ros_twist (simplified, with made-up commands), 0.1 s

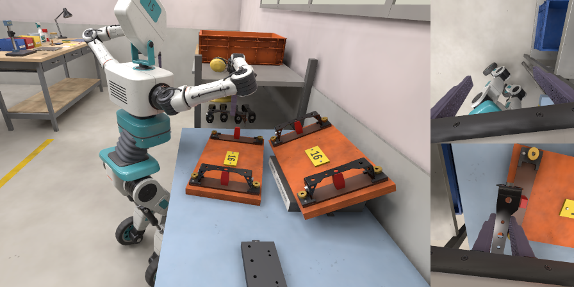R 416 -255 1011, 0 1 -100, -77 -63 0, 28. L 270 330 1110, 0 0 -100, 87 -50 0, 128. Base. Camera -512 -1105 1497, 61 64 -47, 74 -67 4

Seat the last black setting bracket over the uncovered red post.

right_twist: {linear: {x: 0.009, y: -0.185, z: -0.011}, angular: {x: -0.02, y: -0.03, z: -0.10}}
right_gripper: {position: 0.000}
left_twist: {linear: {x: 0.000, y: 0.000, z: 0.000}, angular: {x: 0.00, y: 0.00, z: 0.00}}
left_gripper: {position: 0.128}
cmd_vel: {linear: {x: 0.000, y: 0.000}, angular: {z: 0.00}}
